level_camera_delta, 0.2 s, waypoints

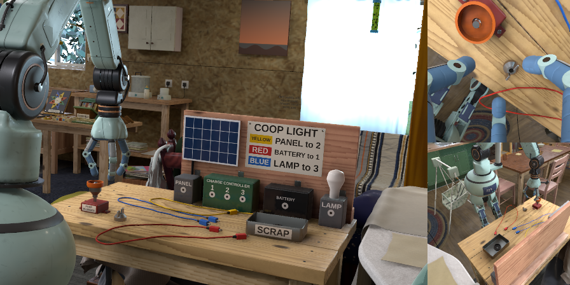R -262 313 1428, 0 100 0, 99 0 -17, 59, tips 0 -37 146, 33 19 146, -32 19 146. Base. Camera 431, 1 15 99, 100 -6 0

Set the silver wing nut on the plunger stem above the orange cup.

R536528466500497500501t500500500i501500500m499500500 B500500500
